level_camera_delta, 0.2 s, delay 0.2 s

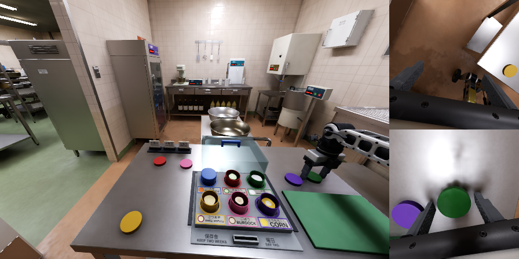R 496 416 399, 0 100 0, 100 0 7, 74. L -445 211 147, -5 99 13, 95 1 33, 110. Base. Camera 430, 0 45 89, 100 0 0

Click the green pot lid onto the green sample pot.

R500501500500500500477 L500500500
